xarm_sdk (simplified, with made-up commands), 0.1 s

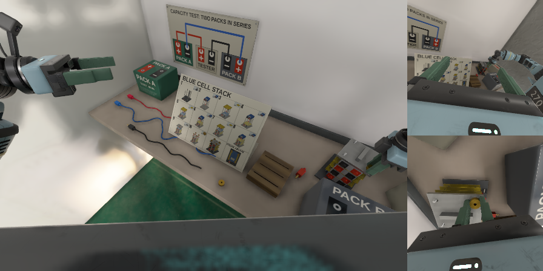R 361 -564 147, 0 0 -100, -78 62 0, 22. L 455 192 455, 32 -94 -7, -92 -33 23, 110. Base. Camera 97 -3 634, 66 -2 -75, -4 -100 0
right.set_servo_cartesian([360.6, -563.5, 147.1, -179.9, 0.2, -128.7])
right.set_gripper_position(173)
left.set_servo_cartesian([455.4, 191.9, 455.0, 106.3, -76.2, 2.8])
left.set_gripper_position(850)
base.move(0.0, 0.0, 0.0)

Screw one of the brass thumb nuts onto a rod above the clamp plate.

right.set_servo_cartesian([360.6, -563.7, 147.4, -180.3, 0.6, -155.2])
right.set_gripper_position(155)
